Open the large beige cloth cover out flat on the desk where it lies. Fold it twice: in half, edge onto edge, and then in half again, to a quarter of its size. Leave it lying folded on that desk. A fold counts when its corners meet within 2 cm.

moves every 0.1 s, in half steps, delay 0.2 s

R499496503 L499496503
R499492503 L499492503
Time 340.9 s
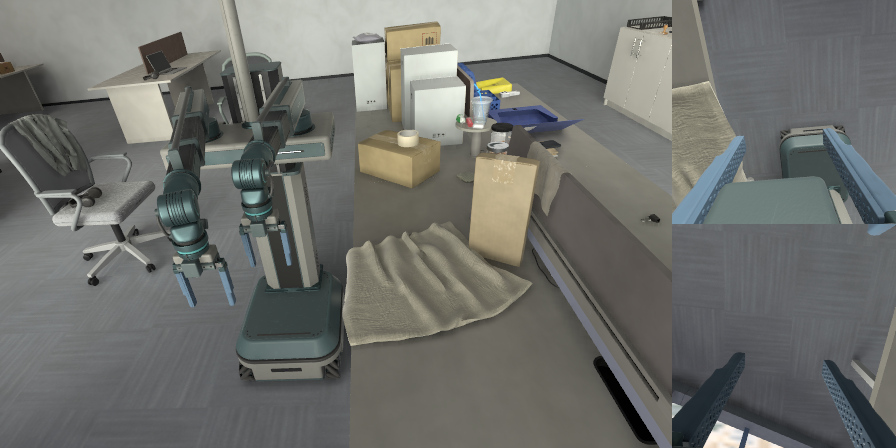C532 R414650417500600500600500496080e408587441 L442650449500600500400500505080e444587474

R501482502e499486498 L499482503e499486498
R501468502e499472498 L499468503e499472498
R499456503e500462500 L501456502e499462498
R499444503e500456500 L500446500e499456498
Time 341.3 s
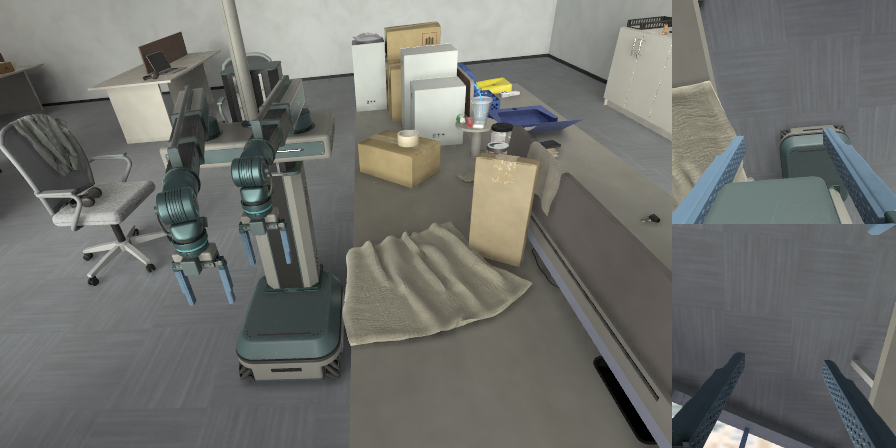C532 R414648417500600500600500496080e408586441 L442648449500600500400500505080e444586474

R499440503e499456498 L498440501e499456498
R500440500e499456498 L499440503e500456500
R500438500e499456498 L499438503e500456500
R499440503e500456500 L501440502e500456500
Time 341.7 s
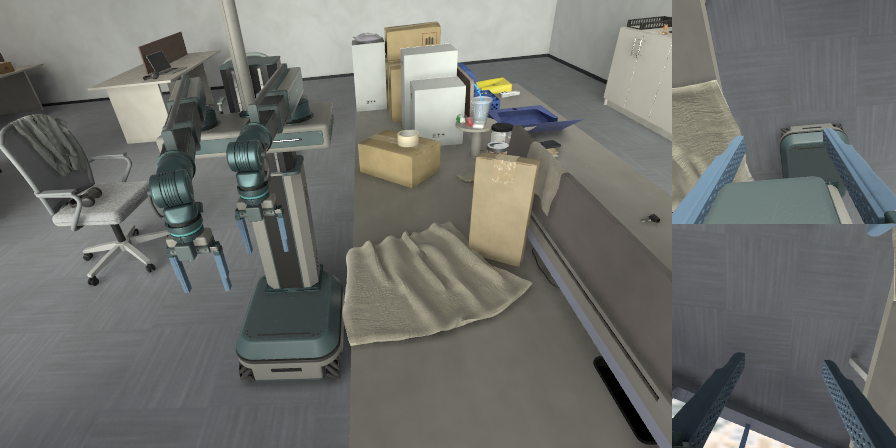C532 R414639417500600500600500496080e408576441 L442639449500600500400500505080e444576474

R499440503e500456500 L499440503e499456498
R499440503e500456500 L499440503e500456500
R499438503e500456500 L499438503e499456498
R499440503e500456500 L501440502e499456498
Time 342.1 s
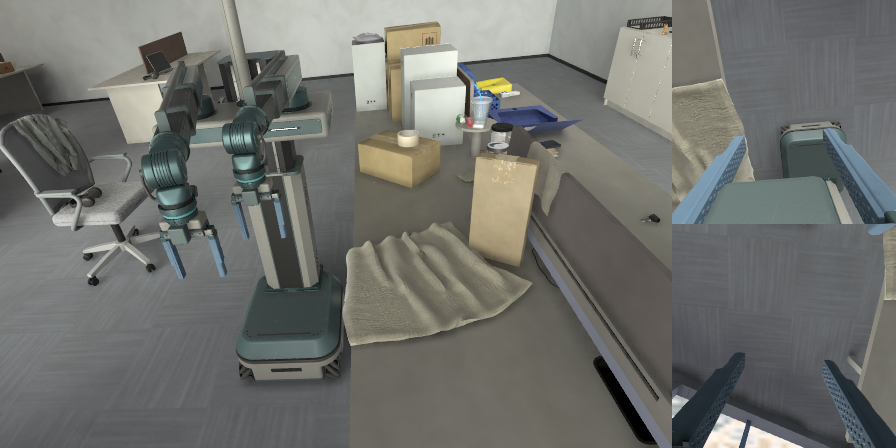C532 R414628417500600500600500496080e408566441 L442628449500600500400500505080e444566474

R501440502e499456498 L499440503e499456498
R501446502e499456498 L499446503e499456498
R499456503e500460500 L499456503e499460498
R499474503e500478500 L501474502e499478498
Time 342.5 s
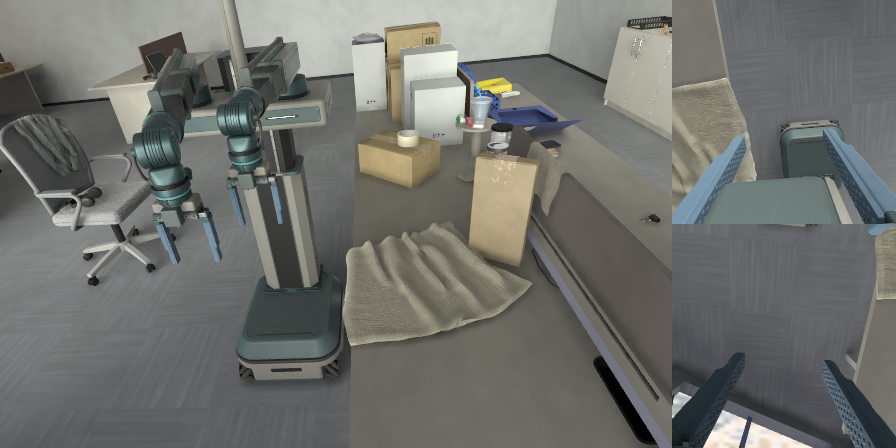C532 R414618417500600500600500496080e408556441 L442618449500600500400500505080e444556474

hold
hold
L498498501
hold
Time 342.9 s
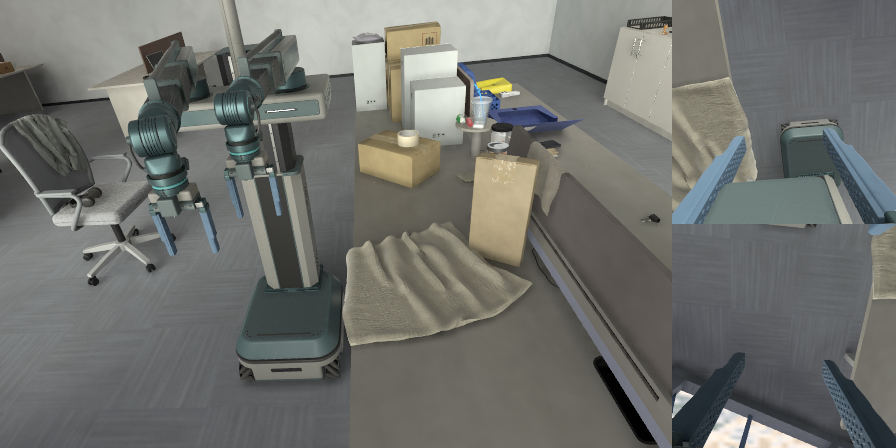C532 R414614417500600500600500496080e408551441 L442614449500600500400500505080e444551474

hold
R502496510500496500500 L509496511500496500500
R509496520500488500496 L528496523500492500500
R517496534500480500500 L547496538499486498500
R524496544500474500493 L566496552499482498500
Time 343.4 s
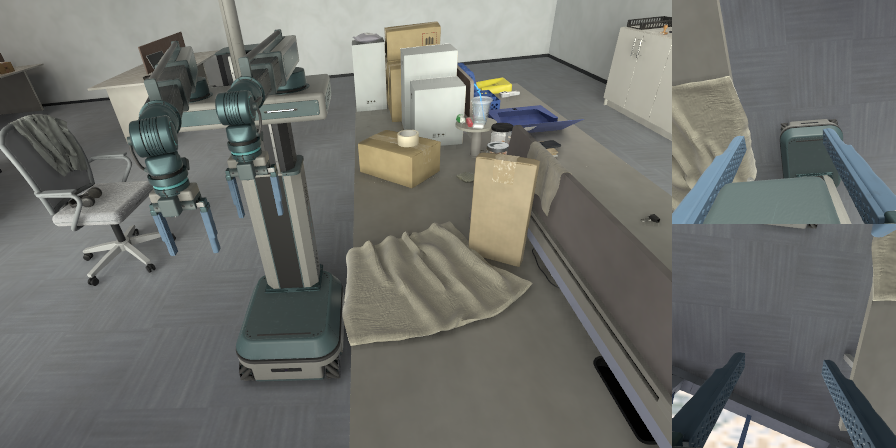C532 R414614417500600500600500497080e408551442 L443614449500600500400500504080e445551475

R525496552500470500500 L577496560500480500500
R526496554500468500500 L580496563500480500500
R528496553500468500497 L579496561500480500500
R527496552500470500494 L579496561500480500500
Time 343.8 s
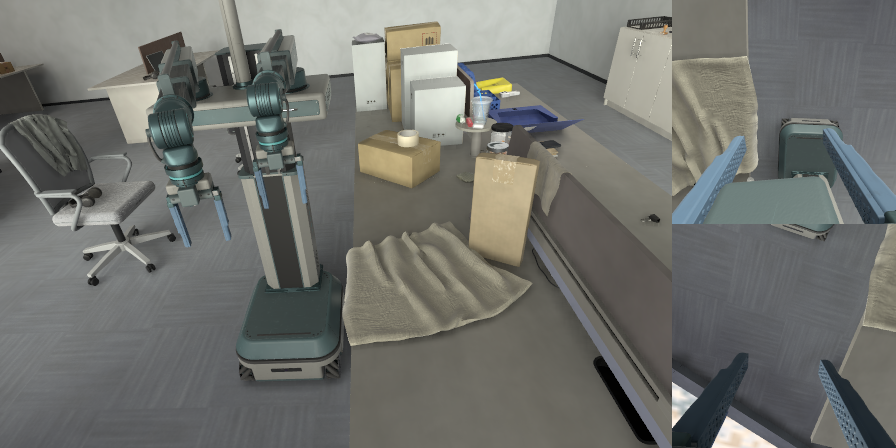C532 R419614427500600500598500518073e412551450 L458614461500600500401500489080e455551485

R527496552500470500500 L579496561500480500500
R528496553500468500497 L578496559499480498500
R526496554500468500500 L578496559501480497500
R525496552499470498497 L577496562502480499500
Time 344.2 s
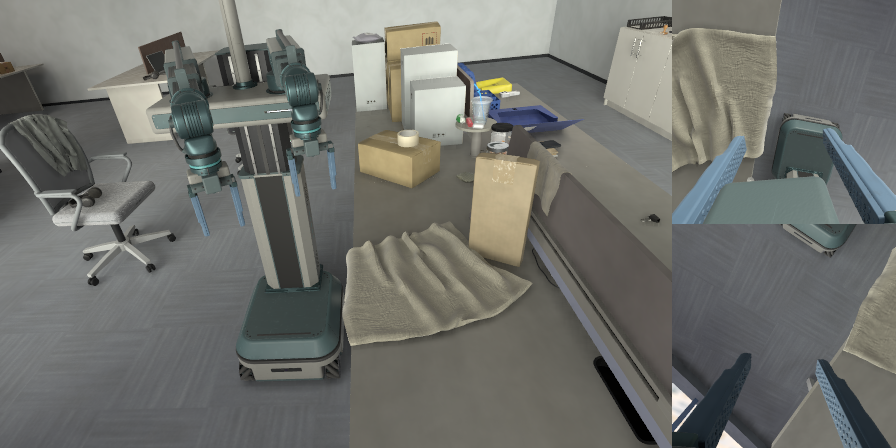C532 R425614438500600500591500541064e417551461 L476614474499600500403499474080e470551498

R525496552499470498500 L577496562500480500500
R526496554500468500497 L577496560499480498500
R526496554500468500500 L577496560501480497500
R525496552502470499497 L579496561502480499500
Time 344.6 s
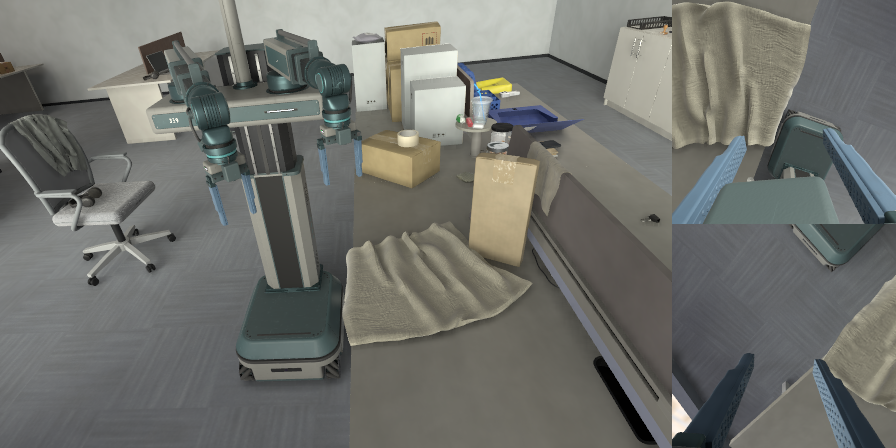C532 R431614448500600500581500559061e421551472 L491614485499600500408499462080e483551510

R527496552502470499500 L579496561500480500500
R527496552500470500497 L577496560499480498500
R526498554500468500500 L577498560501480497500
R526498554500468500497 L577498562501480497500
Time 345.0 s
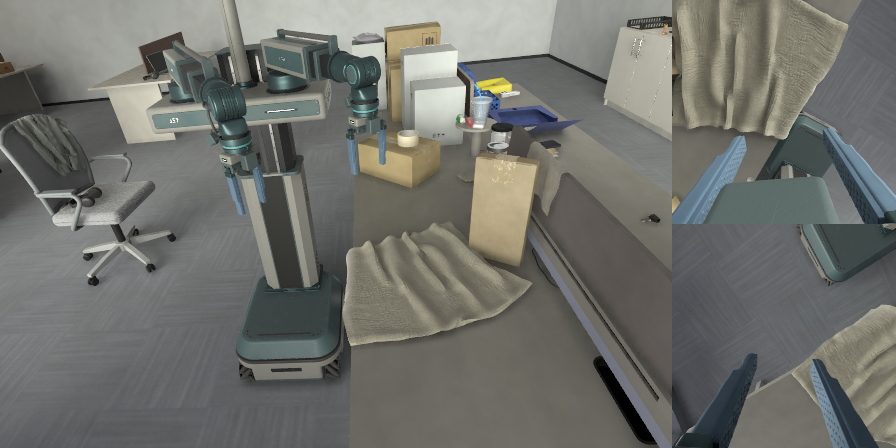C532 R437614460500600500563500578052e425551482 L510614500499600500416499446080e496551521

R525498552500470500500 L577496562500480500500
R525496552500470500497 L577496562500480500500
R525496552500468500500 L578496559501480497500
R526498554500468500497 L578498559501478497500
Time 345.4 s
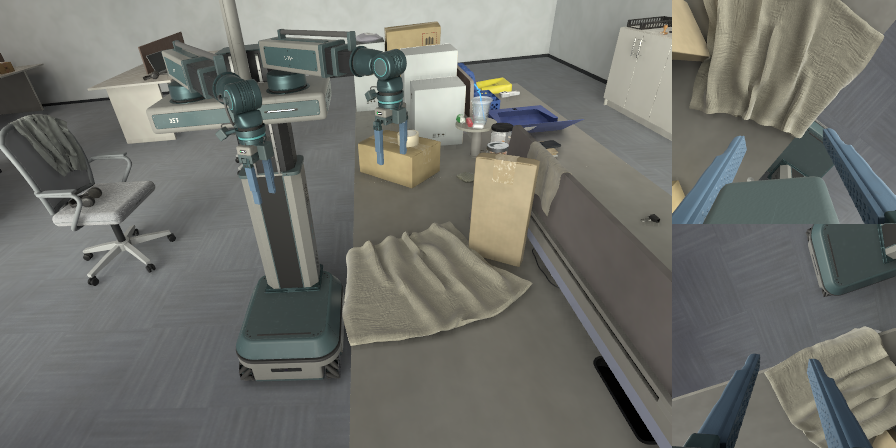C532 R443614472500600500543500591046e430551492 L528614513499600500425499434080e509551531

R525498552500470500500 L577496560500478500500
R525496552500470500497 L577496560500480500500
R525496552501468497500 L577496560502480499500
R525498552501468497500 L577498560501480497500
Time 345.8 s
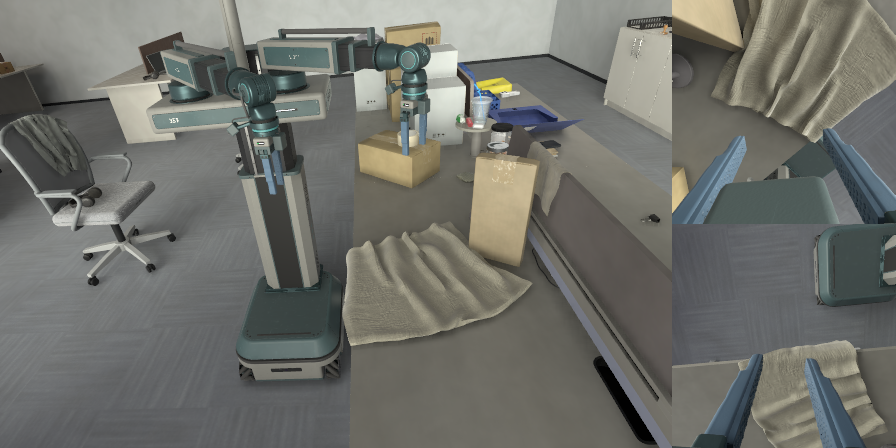C532 R449614483499600500520500598040e434551503 L545614526499600499436499423080e524551541

R524498550500470500500 L571496558501482497500
R520498546500474500497 L567496554502482499500
R516498537500478500500 L554496544500486500500
R512498527500484500500 L539496533500490500500
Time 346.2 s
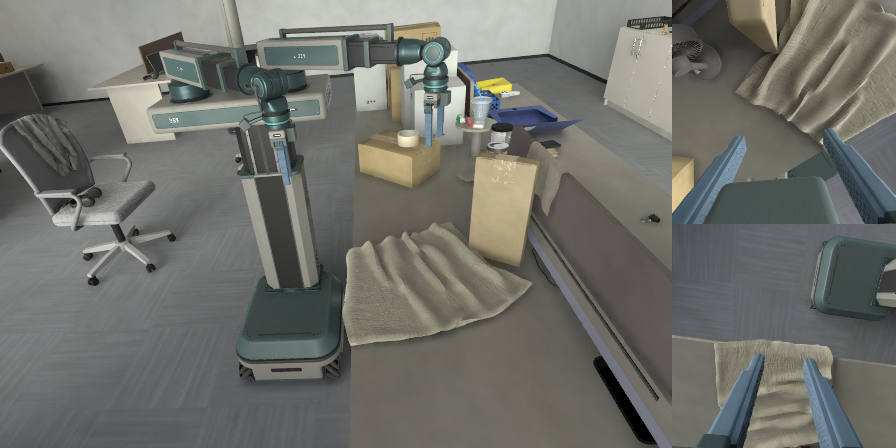C532 R455614494500600500497500600037e438551512 L562614539500600500448500415080e538551550

R507498516500490500500 L521496519501494497500
R501498508 L508496508
hold
L498496501500500500500
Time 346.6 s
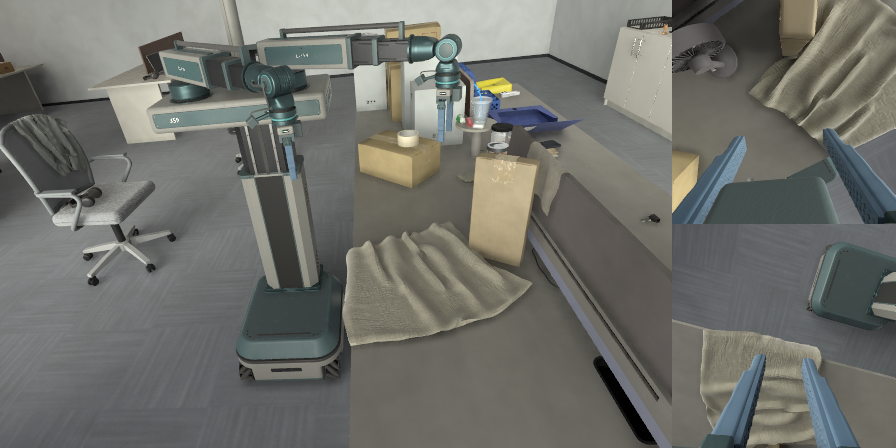C532 R458614499500600500486500599037e441551518 L570614544500600500454500411080e546551555

hold
hold
hold
R496498502 L496496502
R495498502
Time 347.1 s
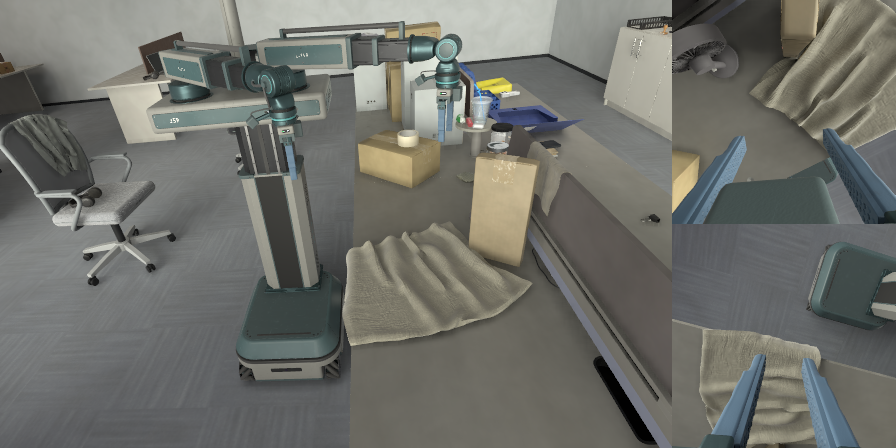C532 R458614499500600500486500599037e441551518 L570614544500600500454500411080e547551555

hold
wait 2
L513496490
L532496477500502500500
L551496462500506500500
